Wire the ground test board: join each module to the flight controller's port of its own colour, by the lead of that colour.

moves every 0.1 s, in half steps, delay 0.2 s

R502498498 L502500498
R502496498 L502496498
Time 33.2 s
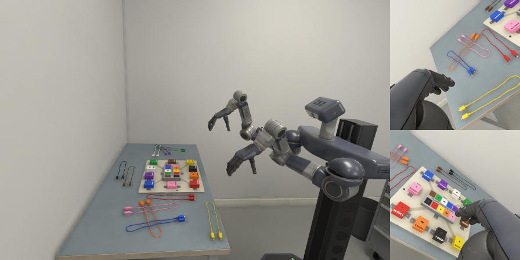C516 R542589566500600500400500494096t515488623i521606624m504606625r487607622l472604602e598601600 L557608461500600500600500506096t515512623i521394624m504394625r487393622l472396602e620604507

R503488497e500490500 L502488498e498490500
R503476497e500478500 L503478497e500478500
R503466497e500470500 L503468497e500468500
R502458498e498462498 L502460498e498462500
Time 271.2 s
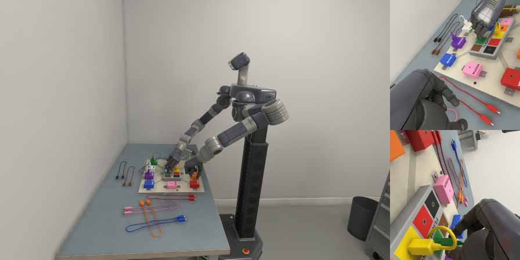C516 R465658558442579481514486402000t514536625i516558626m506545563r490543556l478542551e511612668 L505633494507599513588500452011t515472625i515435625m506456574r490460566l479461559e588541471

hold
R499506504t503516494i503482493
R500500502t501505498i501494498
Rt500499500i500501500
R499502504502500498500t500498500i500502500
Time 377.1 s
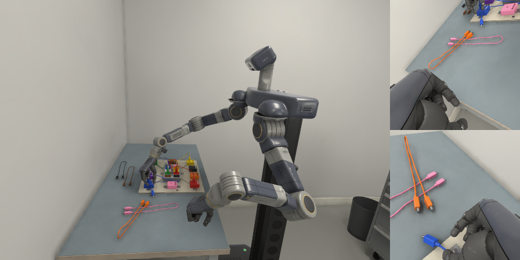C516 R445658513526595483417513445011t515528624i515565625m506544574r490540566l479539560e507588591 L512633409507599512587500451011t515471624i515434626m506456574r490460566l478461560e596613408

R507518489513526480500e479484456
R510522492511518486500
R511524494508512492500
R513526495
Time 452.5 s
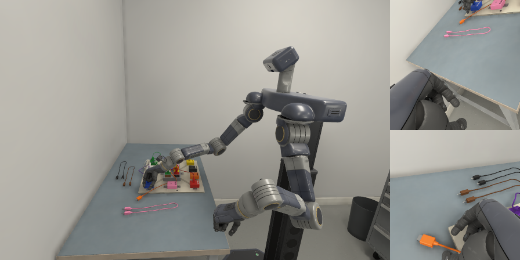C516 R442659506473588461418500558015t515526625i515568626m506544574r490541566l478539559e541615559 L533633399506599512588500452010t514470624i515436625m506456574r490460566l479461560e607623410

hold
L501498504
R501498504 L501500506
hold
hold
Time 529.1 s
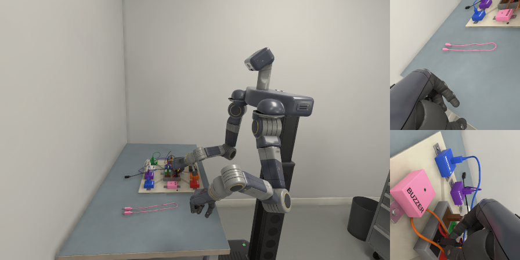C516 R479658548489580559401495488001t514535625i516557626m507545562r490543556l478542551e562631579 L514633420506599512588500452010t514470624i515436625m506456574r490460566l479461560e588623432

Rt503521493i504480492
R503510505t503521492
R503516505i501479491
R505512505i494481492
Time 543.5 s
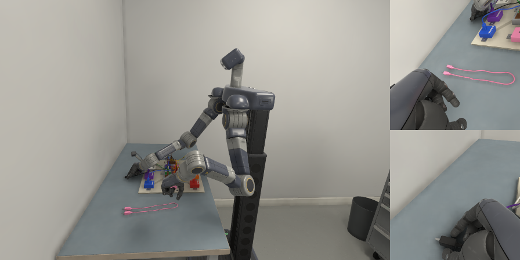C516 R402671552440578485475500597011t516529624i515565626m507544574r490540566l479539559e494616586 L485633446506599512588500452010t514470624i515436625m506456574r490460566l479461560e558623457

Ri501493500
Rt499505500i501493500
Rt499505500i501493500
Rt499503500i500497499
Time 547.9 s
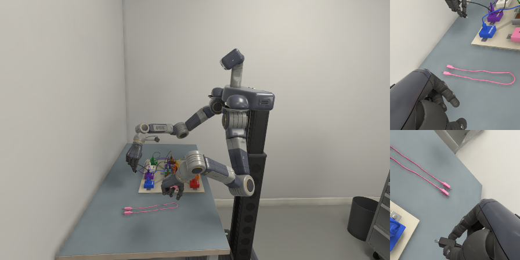C516 R421645522481598499506500400002t516534625i516556626m507545563r490543557l478541551e481604600 L485633446506599512588500452010t514470624i515436625m506456574r490460566l479461560e558623457

R502548502500498500500t502516495i503484494
R502520502t501511497i502488497
Rt501510497i502490497m500500501r500500501l500500501
hold
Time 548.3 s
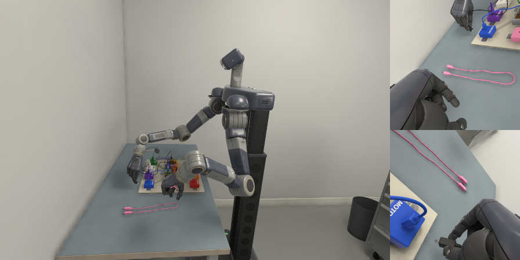C516 R421660521480598498511500401002t516534625i516556626m507545563r490543556l478541551e484608597 L485633446506599512588500452010t514470624i515436625m506456574r490460566l479461560e558623457

Rm500500502
Rr500500501l501500501
hold
R502496502
hold
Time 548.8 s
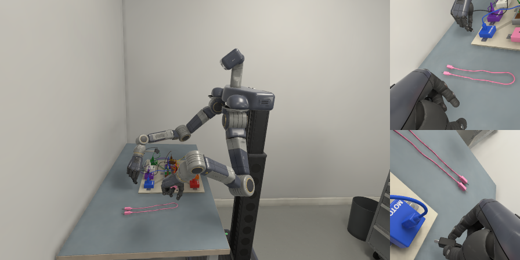C516 R421660521480598498510500401002t516534625i516557627m507545564r490543557l478541552e484608597 L485633446506599512588500452010t514470624i515436625m506456574r490460566l479461560e558623457

hold
hold
R504510501
R506522499
R508526500
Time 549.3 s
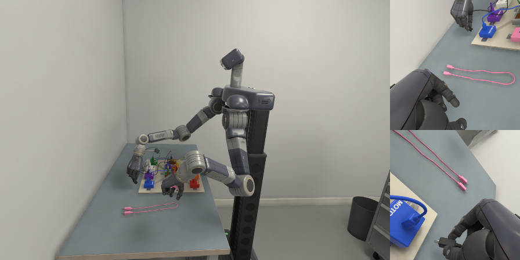C516 R421660521480598498510500401002t516534625i516557627m507545565r490543558l479541552e484608597 L485633446506599512588500452010t514470624i515436625m506456574r490460566l479461560e558623457

R508524500500500502500
R512514503499500506500
R516500503498500510500e514512520
R518494504497500516500
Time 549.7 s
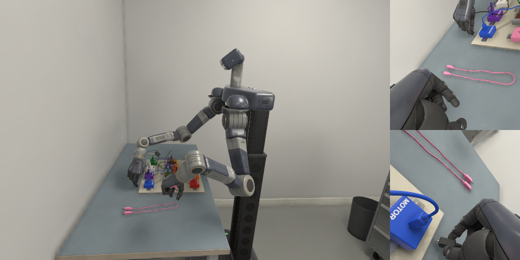C516 R422664521480598498510500401002t516534625i516557627m507545565r490543558l479541552e486610596 L485633446506599512588500452010t514470624i515436625m506456574r490460566l479461560e558623457

R521496505498500518500
R523496505498500518500
R520498502498500518500
R512498501
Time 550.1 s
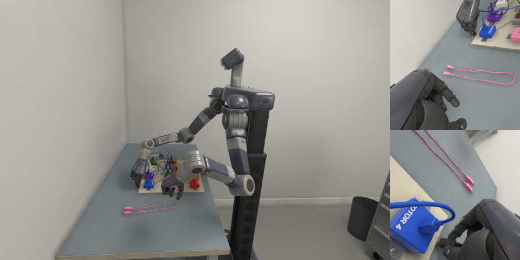C516 R425665521469595497510500401002t516534625i516557627m507545565r490543558l479541552e491614601 L485633446506599512588500452010t514470624i515436625m506456574r490460566l479461560e558623457

R506498501
hold
hold
hold
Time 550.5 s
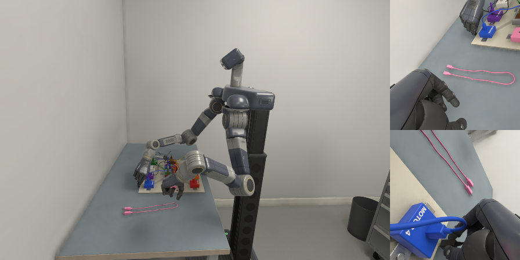C516 R427665521462592496510500401002t515534625i516557627m507545565r490543558l479541552e495617604 L485633446506599512588500452010t514470624i515436625m506456574r490460566l479461560e558623457

hold
R500476502t500511497i501488496
R499450504500498502500t501512497
R503422507i502487496m500500499r500500499l500500499
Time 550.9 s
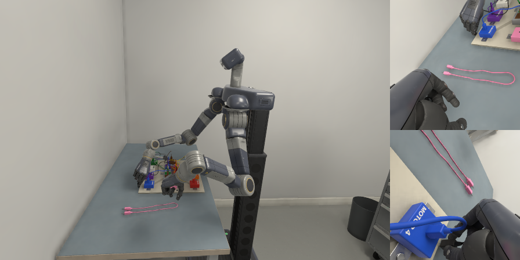C516 R427665521462592496510500401002t515534625i516557627m507545565r490543558l479541552e495617604 L485633446506599512588500452010t514470624i515436625m506456574r490460566l479461560e558623457

R508402510500496500500
R517388516500490500500
R526384522498486500500t501514496i502486495m500500499r499500499e474474523
R534386532498480502500t502516495i502484494e475474529
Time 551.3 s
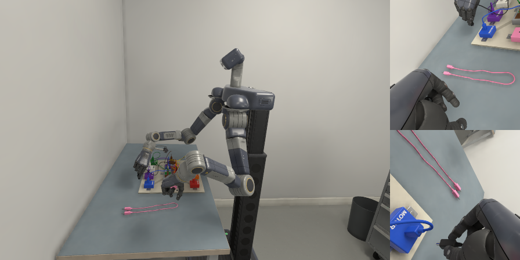C516 R427649522461592495512500401002t515534625i516556627m507545564r490543557l478541552e493615606 L485633446506599512588500452010t514470624i515436625m506456574r490460566l479461560e558623457

R542390540500476502500t502518494i503482493e479474530
R553398549498470502500t503520493i504481492
R562406555498464502500t503522492i504479491
R570418563498458502500t503522492i500479491
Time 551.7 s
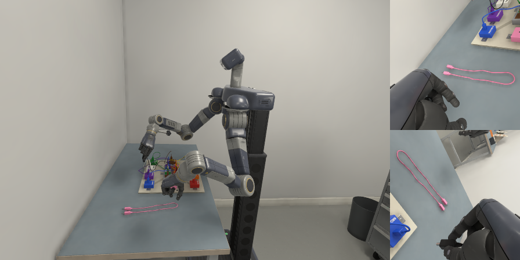C516 R435624528461591489526499404002t514533625i516556626m507545563r489543557l478541551e488610612 L485633446506599512588500452010t514470624i515436625m506456574r490460566l479461560e558623457

R577430568496454501500t506522492
R582444575496450501500
R587460581496446501500e515490551
R590478582494444501500e524480577
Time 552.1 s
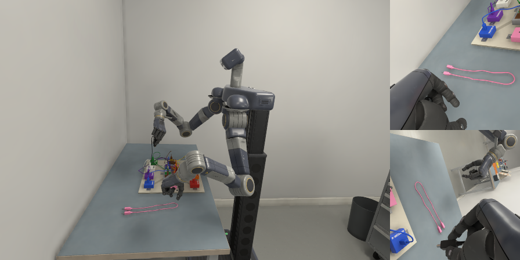C516 R450605541464590475554498416001t512534625i517556626m507545563r489543556l478541551e488607619 L485633446506599512588500452010t514470624i515436625m506456574r490460566l479461560e558623457

R592492584494444499500e535470592
R590510583494444499500e547468592
R589528581494444499500e558470589
R584546574495446497500e564470580
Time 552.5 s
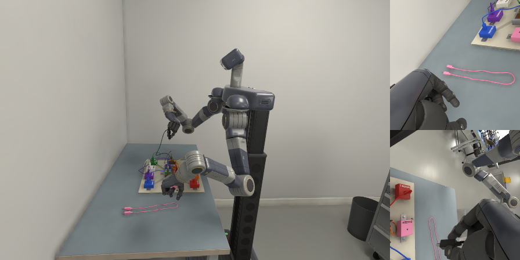C516 R467600556474588460580497441001t514534625i517556627m507545563r489543556l478541551e494603635 L485633446506599512588500452010t514470624i515436625m506456574r490460566l479461560e558623457

R577560568495450495500t506522492e566466572
R570576563495456497500e565460566
R562590555497462497500e555452557
R552600544497468497500e536448543
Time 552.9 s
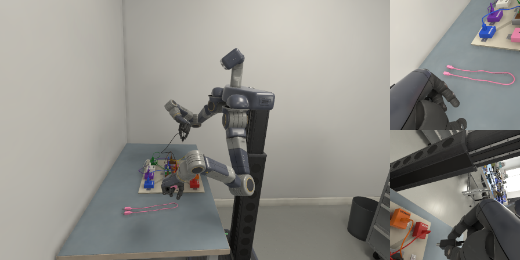C516 R486607572493587450597495478001t514534625i517556627m507545563r489543556l478541551e508597652 L485633446506599512588500452010t514470624i515436625m506456574r490460566l479461560e558623457

R539608535498476498500e526474522
R529610527498484498500e522512501
R521606517500488500500e517530489
R510586508500492500500e507528487
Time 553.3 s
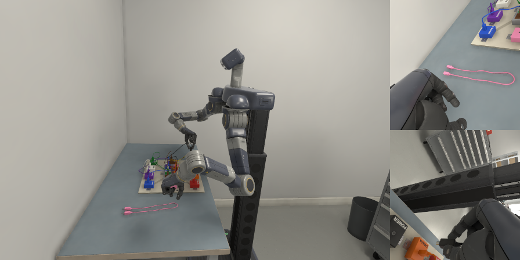C516 R500631584510585448600493507001t516534625i517556627m507545563r489543556l478541551e518589662 L485633446506599512588500452010t514470624i515436625m506456574r490460566l479461560e558623457

R505562503e500518490
R504532501
R502508500t502519493i502481492r500501499
Rt502517494i502483493
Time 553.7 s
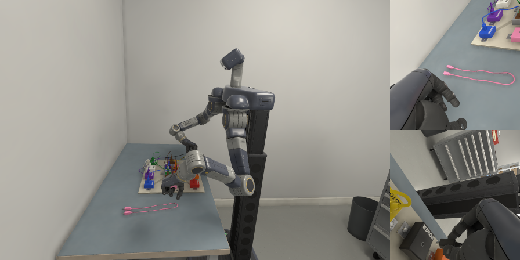C516 R503651587514584448599492513001t516534625i517556627m507545563r489543556l478541551e521594660 L485633446506599512588500452010t514470624i515436625m506456574r490460566l479461560e558623457

Rt501512497i502488496m500500499l500501499
hold
hold
hold
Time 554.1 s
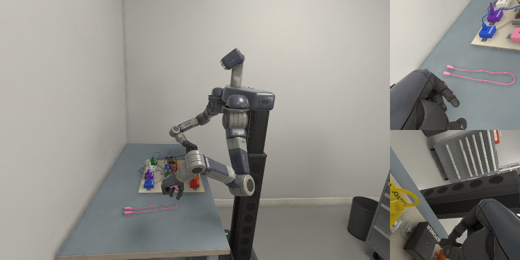C516 R503652587513584448599492513001t516534625i516556626m507545563r490543556l478541551e521594659 L485633446506599512588500452010t514470624i515436625m506456574r490460566l479461560e558623457

R500500498
hold
hold
hold
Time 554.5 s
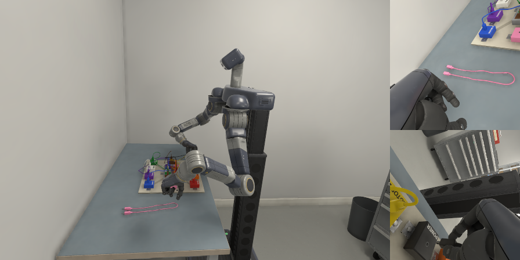C516 R503652586513584448599492513002t516534625i516557627m507545562r490543556l478542550e520594659 L485633446506599512588500452010t514470624i515436625m506456574r490460566l479461560e558623457

R501516504495502505500t500512496m500500501l501499501
R500530508490502508500
R501524504492502507500
R502512498
R503506497
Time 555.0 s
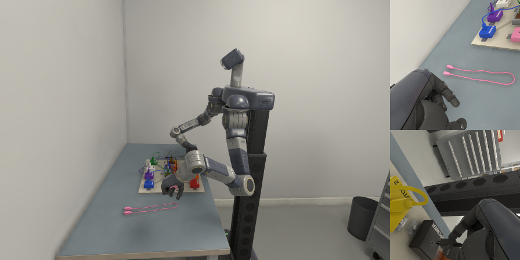C516 R503655587510583445599496512002t515534625i516557627m507545563r490544556l478542551e523596659 L485633446506599512588500452010t514470624i515436625m506456574r490460566l479461560e558623457

R505506497
R502508498
R500510500
R500508500t501513496i503485495
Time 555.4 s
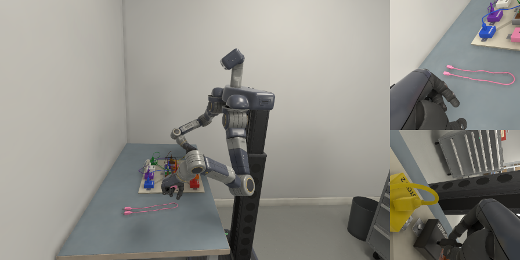C516 R503658586509582444599497512002t515534625i516557627m507545563r490544556l478541551e524597659 L485633446506599512588500452010t514470624i515436625m506456574r490460566l479461560e558623457

Rt502515495i503483494
Rt502517495i503481493
R500504500t502518494i503479492
Rt503522492i505476490
